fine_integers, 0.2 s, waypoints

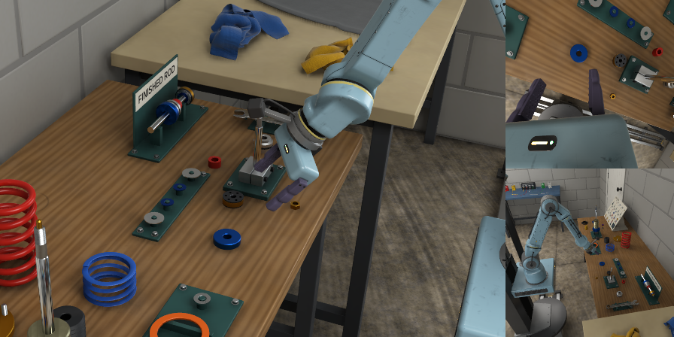R 541 70 148, 61 12 -78, 54 -79 30, 72. Camera 197 1211 860, 26 -82 -51, -94 -33 6
54071,6985,14782,26969,9818,9984,7199

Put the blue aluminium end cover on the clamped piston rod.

56953,6677,11422,28771,5815,11486,7199
